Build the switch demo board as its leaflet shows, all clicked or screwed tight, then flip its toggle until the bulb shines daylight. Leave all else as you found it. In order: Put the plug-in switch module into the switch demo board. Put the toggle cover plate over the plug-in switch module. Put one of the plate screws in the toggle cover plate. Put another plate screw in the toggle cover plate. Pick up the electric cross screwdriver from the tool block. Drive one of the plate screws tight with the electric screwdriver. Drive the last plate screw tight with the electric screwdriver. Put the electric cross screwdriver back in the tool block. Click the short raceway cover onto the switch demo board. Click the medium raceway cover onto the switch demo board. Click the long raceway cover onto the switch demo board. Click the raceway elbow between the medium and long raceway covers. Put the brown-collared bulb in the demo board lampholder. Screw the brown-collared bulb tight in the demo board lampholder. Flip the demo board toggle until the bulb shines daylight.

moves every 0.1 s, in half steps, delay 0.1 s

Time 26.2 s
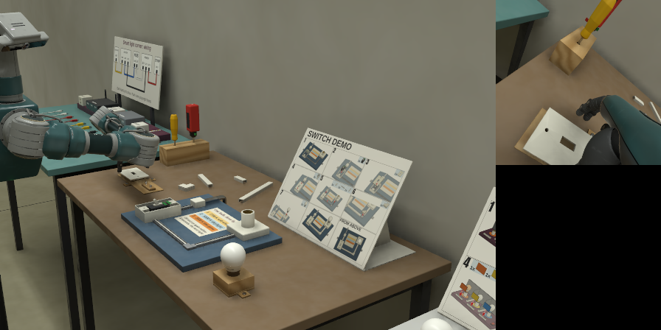C518 R396664763500600500584500555089t515495625i524598625m506599625r490540566l479539560e421621679

R498520500t500504500i500495500m500495500e502498498
R498512500m500495500e500504498
Rt500503500i500496500m500495500
Rt500503500i500496500m500495500
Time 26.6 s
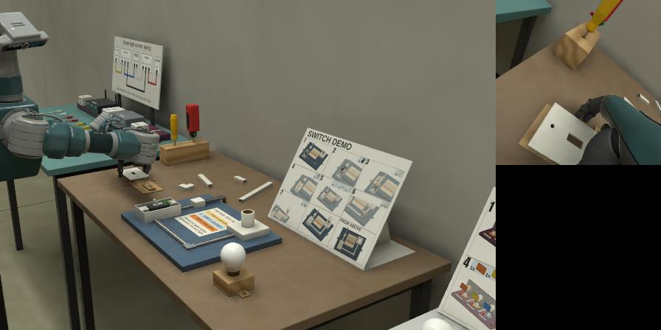C518 R396669763500600500584500555081t515499625i523594626m506594625r490540566l479539560e421620678

Rt500503500i500495500m500495500
Rt500503500i500496500m500495500
Rt500503500i500496500m500495500
Rt500498500i500495500m500495500
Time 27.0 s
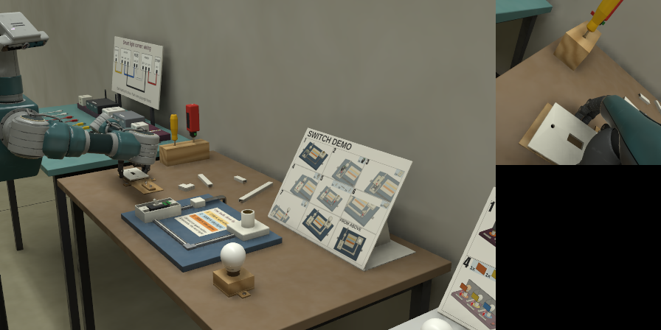C518 R396669763500600500584500555072t515501625i523589625m506589625r490540566l479539560e421621678

Rt500499500i501500500m501500500
Rt500512500i500496500m500496499r500501499l500500499
Rt501526500i499492500m500492499r500500497l500500497
Rt501532498i499486499m499487498
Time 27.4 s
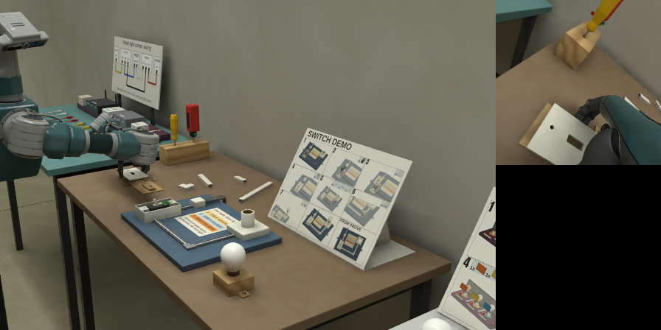C518 R396669763500600500584500555070t515502625i524587625m506587625r490540566l479539559e421621678

Ri499485499m500486498r500500497
R498492498i499484499m500484498r500500497l501501497
R500484496t502529497
R503474488500496500500r500500497
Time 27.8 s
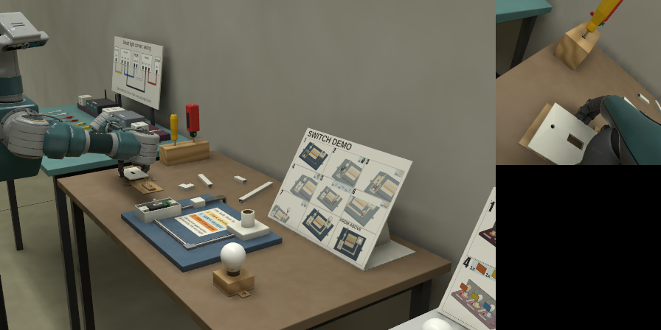C518 R396668763500600500584500555068t515504625i524587625m506587625r490540562l479540556e421621678

R508466474500488500500r500501497l500500498
R519464447500476500500
R529468422500466500500r500501497l500500498e560478407
R536476404500456500500e563476379
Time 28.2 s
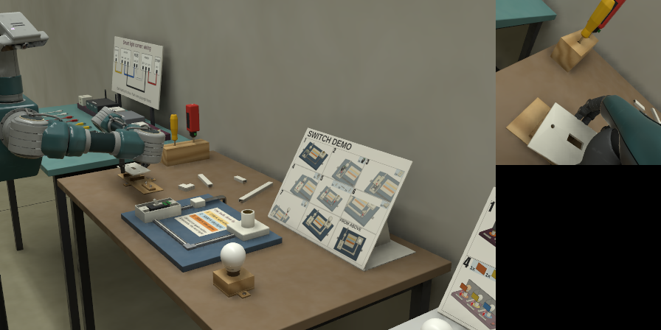C518 R400661752500600500573500568068t515504625i524587625m506587625r490541558l479540553e430616666

R538482394500452500500e556482357
R541486388500450500500r500501499l500501499e543484342
R539488388500450500500e528480335
R538488390498450500500
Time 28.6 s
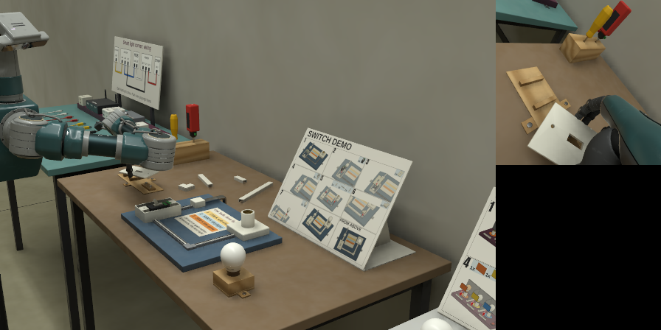C518 R408658731500600500548500588068t515504625i524587625m506587625r490541557l478541552e439613642

R538488392498450500500r499501499l500501499
R538488392500448502500
R538486390500448502500
R538486390498450500500
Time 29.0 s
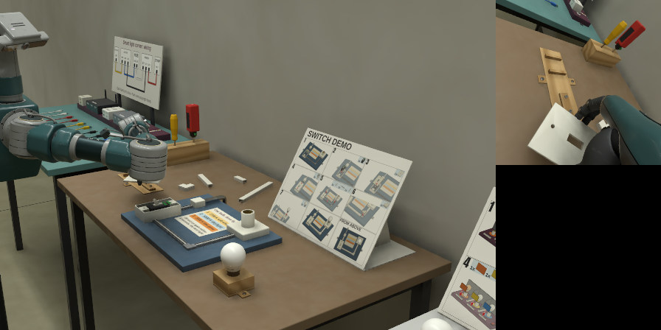C518 R417655707500600500512500599068t515504625i524587625m506587625r490542556l478542551e438608607

R540488392498450500500
R540490392498450502500
R540490392500450502500
R538494396500452502500
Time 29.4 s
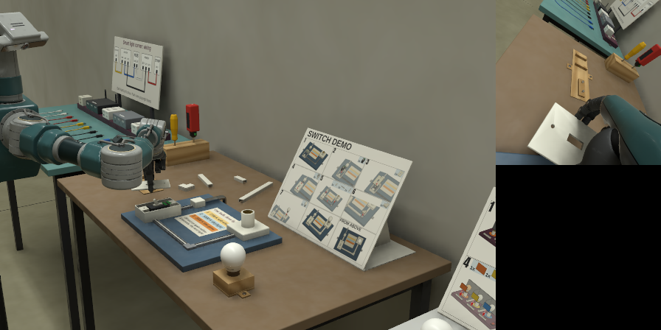C518 R426652683501600500475500597068t515504625i524587625m506587625r490542556l478542551e427604581

R534498406498456502500
R524502429498466502500
R517504455498478502500
R507504478498488502500
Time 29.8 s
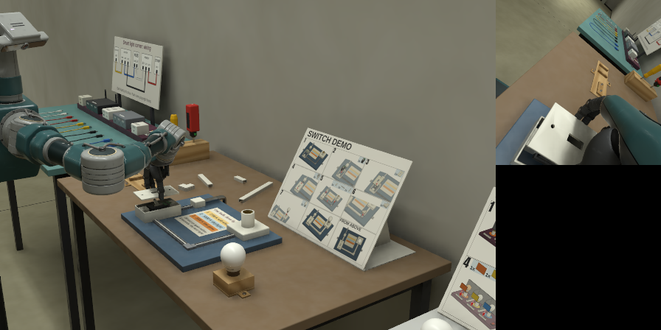C518 R433652664500600501448499585068t515504625i524587625m506587625r490542556l478542551e418603570

hold
hold
hold
R498502502500500498500
R498508502
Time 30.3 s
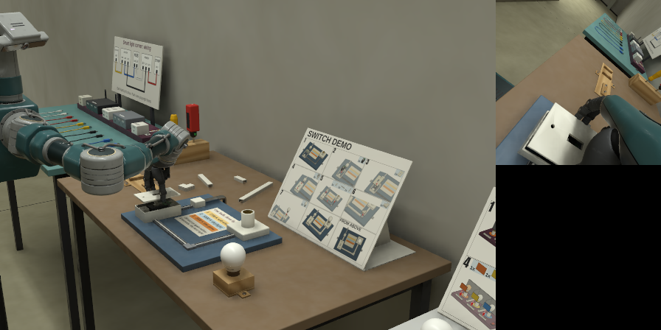C518 R434653663500600501446499584068t515504625i524587625m506587625r490542556l478542551e418603570

R496516502500502498500
R496520502500502498500
R496516502500500498500
R496512502
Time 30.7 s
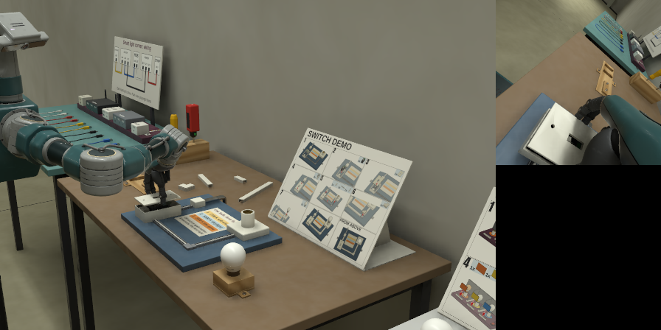C518 R434656664501600501446500584068t515504625i524587625m506587625r490542556l478542551e418604570

R496506500
hold
hold
hold
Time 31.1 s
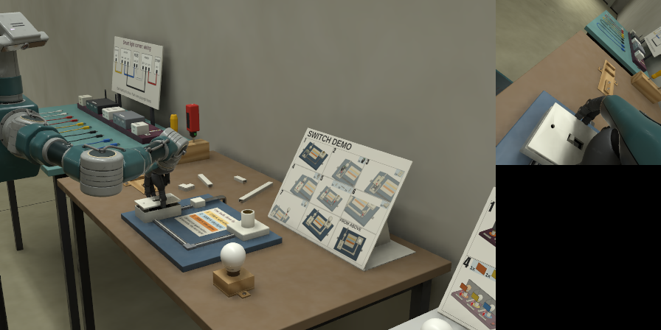C518 R434657663502600501446500584068t515504625i524587625m506587625r490542556l478542551e417604570

hold
R498502502
R498506502
R498508502
R498510502
R498508502
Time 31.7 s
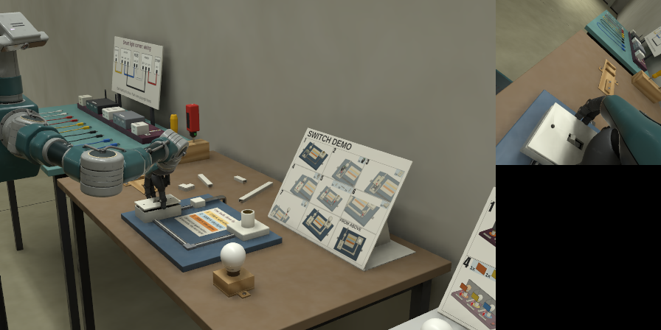C518 R434659664502600501446500584068t515504625i524587625m506587625r490542556l478542551e418604570

R498506500
R498504500
hold
hold
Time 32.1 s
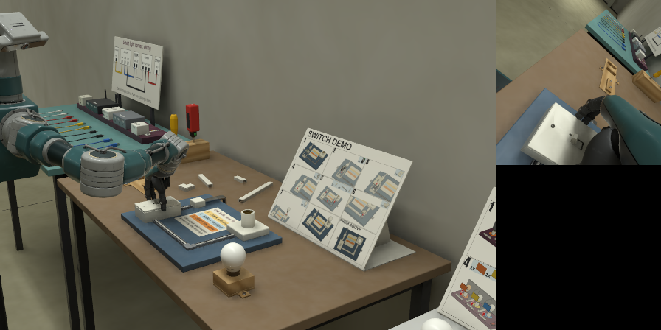C518 R434660664502600501446500584068t515504625i524587625m506587625r490542556l478542551e418605570

Rt501515500i500492500m499492499
Rt500501500i500500501m500499500
Rt500499500i500501500m500501500
Rt500499500i500502500m500502500
Rt500498500i500502499m500502500
Rt500498500i500503500m500503500
Rt500494500i500507500m500508500r500500503l501498502
R496498502t500496500m500507500r500499504l500499503
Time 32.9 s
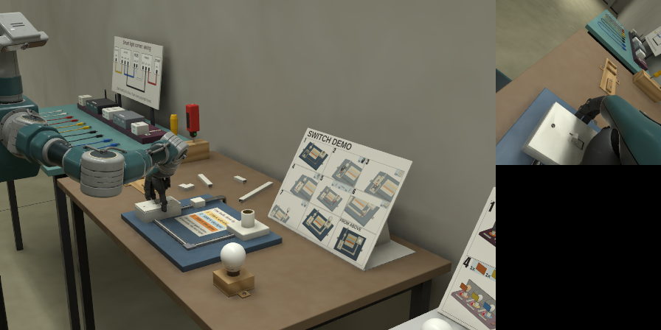C518 R434660664502600501446500584075t515500624i524590625m506590625r490542556l478542551e418605570

Rt500499500r500498507l501498506
Rm500501500l500499504
Rr500500504
Rr500500502l500500502
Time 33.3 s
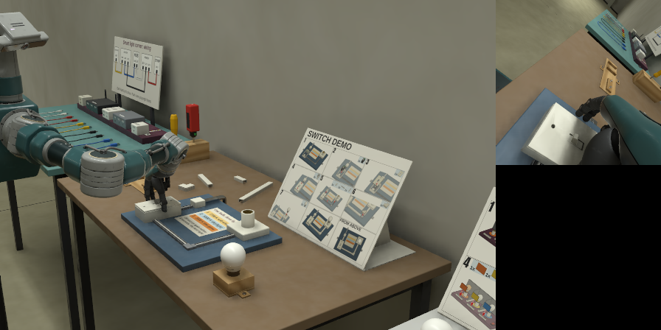C518 R434660664502600501446500584084t515497624i524596625m506597625r490540562l478540556e418605570

Rr500500502
Rr500500502
R498496500l501500501e498492496
R498488500l501500501
R498476500
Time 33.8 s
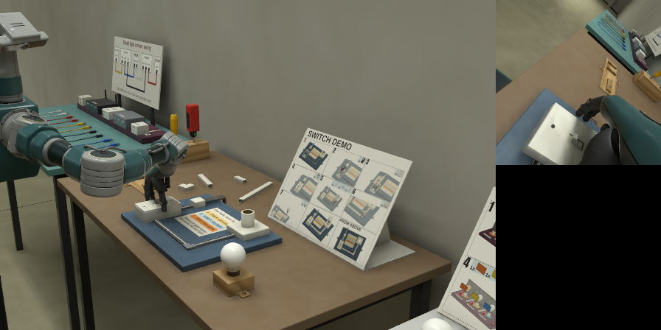C518 R434660664502600501446500584084t515498624i524596625m506596625r490541565l478540558e418604570

R496462502l500499501
R496458502
R496466500
R498478500
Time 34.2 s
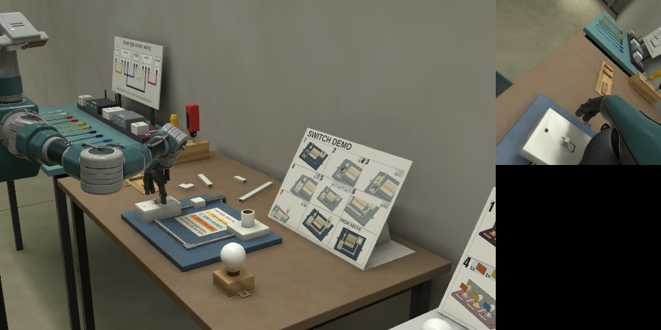C518 R434652664502600501446500584084t515498624i524596625m506596625r490541566l478539559e418602570

hold
R498496502
hold
hold
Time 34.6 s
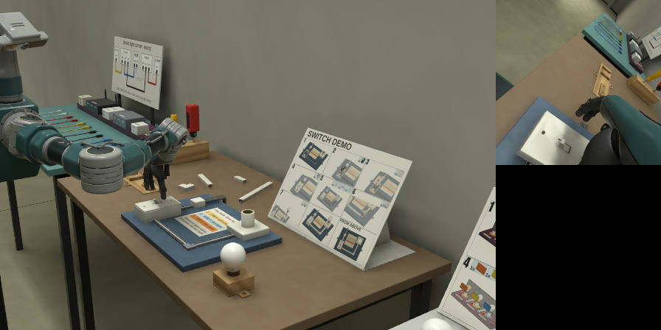C518 R434650664502600501446500584084t515498624i524596625m506596625r490541566l478539560e418602570

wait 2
Rt500499500i499502500m500494499
Rt500496500i496505500m499473492
Rt500492499i493507499m499453471
Rt500492498i493507498m500456455
Rt500494499
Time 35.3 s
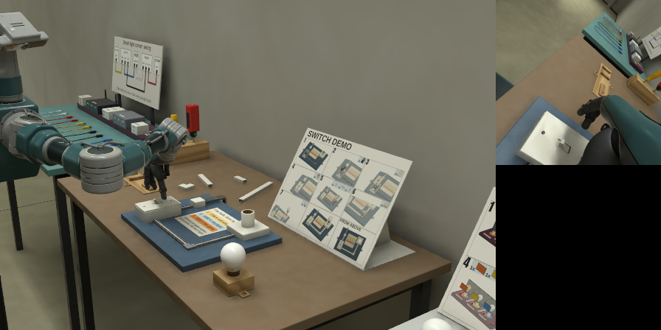C518 R434650664502600501446500584077t515494624i520601625m505569616r490541566l478539560e418602570

hold
Ri499501500m500498493
Rm500499495
Rm500500496
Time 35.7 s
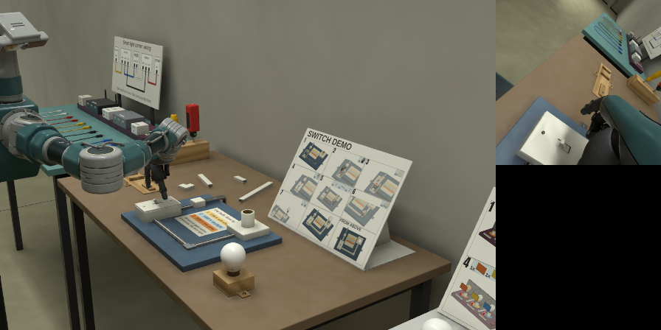C518 R434650664502600501446500584072t515488623i516606623m506544579r490541566l478539560e418602570

hold
R496498502502498498500t500507501i500497501
R493494512504498494500t500513502i500492502
R491490523509498486500t500515500i500489501
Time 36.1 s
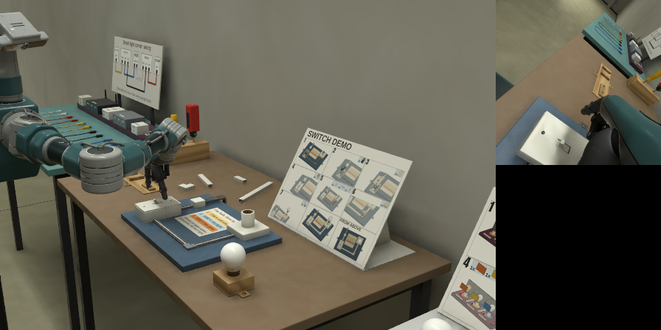C518 R434650664502600502446500584071t515489623i515605624m506544575r490541566l478539560e418602570

R483486543515496475500t500513495i500488501
R476484561524492465500t500511490i500488494
R471494576528490462500t501512483i500488487
R471508586528490460500t501510487i501488483
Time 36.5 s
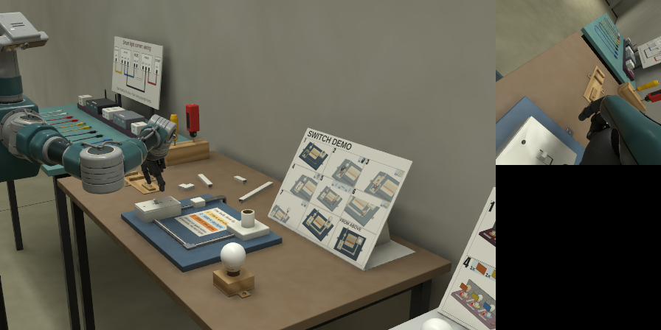C518 R431647675522596516442500582042t516509618i515587623m506544575r490541566l478539560e419603571

R471522592526490463500t501511491i501490487e530516536
R468532596524488471500t500510497i501490494e539522554
R468536598517488483500t501511499i501490499e546530573
R470536600509488490500t500509500i501488500
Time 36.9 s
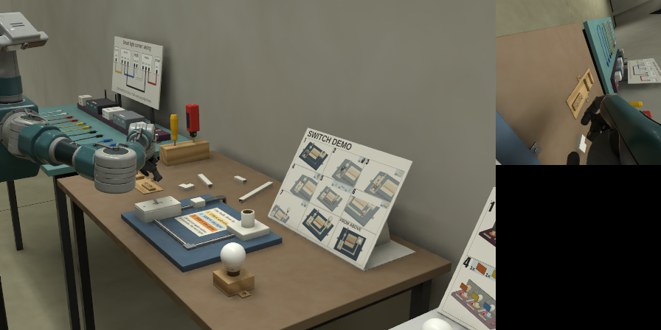C518 R426651693541585533436500577024t517521607i516575608m506544575r490541566l478539560e425606579

R474536601500490500500t501506500i501495500
R474536599494490508500i500495500
R476532595489490511500t500500499i500499500
R479528585487490513500t500497498i501494498m500500499r500500499l501500499
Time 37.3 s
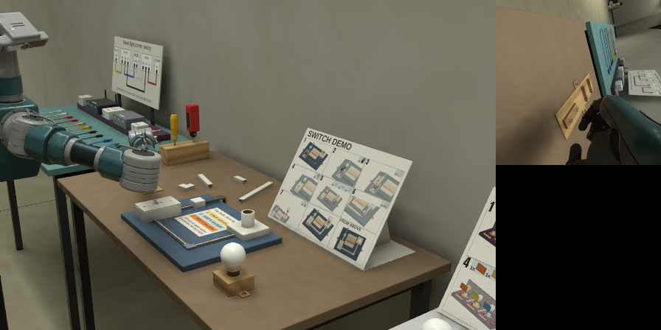C518 R421659715538584537430500572010t518530607i518566608m506544575r490541566l478539560e435613601

R484520563487492511500t499498500i500498500m500500499r500500501l501500500
R488512539492496508500t500501500i500499499m501500500
R493504518496498504500t501507499i501495498m500500499r500500499l500501499
Rt500501500i500500501m500500501r500499500l500501500
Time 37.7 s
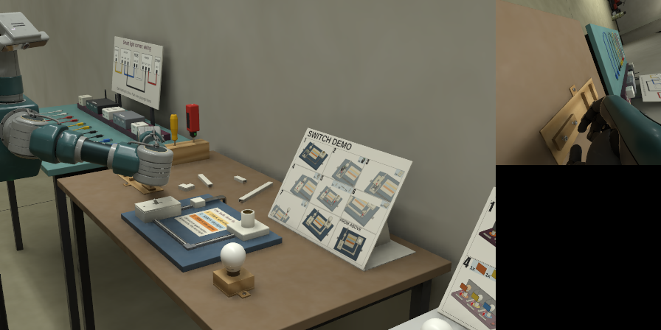C518 R417664729529590531426500568010t517528606i518563608m506544574r490540566l479539559e439616620

Rt500502500i500498500m499500500r500500499e502492498
Rt500499501i499503501m500500501r500500501l500500501
R496500502
hold
